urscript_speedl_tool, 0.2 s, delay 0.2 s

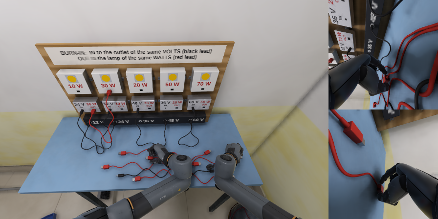R 378 709 351, 66 75 1, 21 -19 96, 13, tips 14 26 123, 25 68 125, 6 44 75, -13 40 66. L -65 708 347, -65 76 -1, 22 18 -96, 13, tips 15 -26 123, 25 -67 125, 6 -44 75, -13 -40 67. Base. Camera 726, 0 72 70, 100 0 0

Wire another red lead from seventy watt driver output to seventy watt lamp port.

speedl(in_tool([0.000, 0.000, 0.000, 0.00, 0.00, 0.00]), a=5) # right
rq_move(255) # right
set_thumb([0.000, 0.014, 0.000]) # right
set_index([-0.002, -0.019, 0.001]) # right
set_middle([0.000, 0.000, 0.000]) # right
set_ring([0.000, 0.000, 0.000]) # right
speedl(in_tool([0.000, 0.000, 0.000, 0.00, 0.00, 0.00]), a=5) # left
rq_move(243) # left
set_thumb([0.000, 0.000, 0.000]) # left
set_index([0.004, 0.012, 0.000]) # left
set_middle([0.000, 0.000, 0.000]) # left
set_ring([0.000, 0.000, 0.000]) # left
set_base([0.000, 0.000, 0.00])
